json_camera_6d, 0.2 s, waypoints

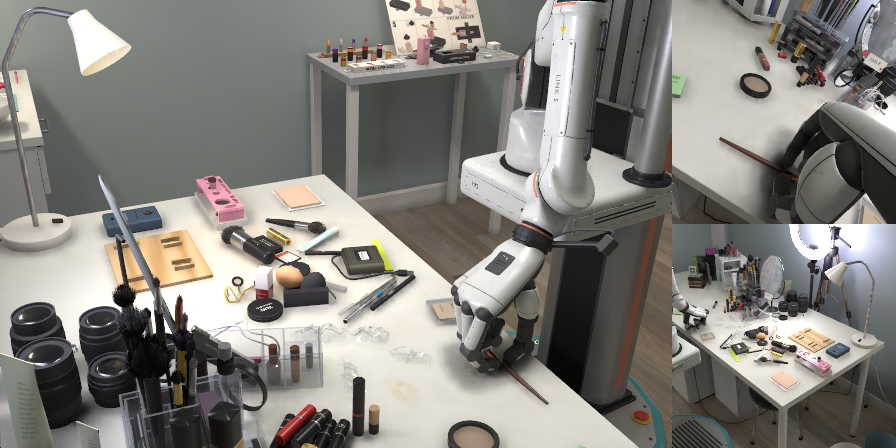R 254 222 1113, 7 94 32, -88 21 -42, 3, tips 25 49 153, 26 83 155, 9 62 101, -14 57 90, -30 56 81. Base. Camera 1423, 0 -90 -44
{"arm": {"position": [0.254, 0.222, 1.113], "rotation": [0.466, 0.255, -0.847, -0.882, 0.205, -0.424], "gripper": 0.003, "thumb": [0.025, 0.049, 0.153], "index": [0.026, 0.083, 0.155], "middle": [0.009, 0.062, 0.101], "ring": [-0.014, 0.057, 0.090], "little": [-0.030, 0.056, 0.081]}, "base": [0.000, 0.000, 0.000]}

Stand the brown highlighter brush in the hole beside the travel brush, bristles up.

{"arm": {"position": [0.254, 0.224, 1.114], "rotation": [0.466, 0.255, -0.847, -0.882, 0.205, -0.424], "gripper": 0.004, "thumb": [0.025, 0.048, 0.154], "index": [0.026, 0.085, 0.156], "middle": [0.009, 0.062, 0.104], "ring": [-0.014, 0.057, 0.093], "little": [-0.030, 0.056, 0.084]}, "base": [0.000, 0.000, 0.000]}
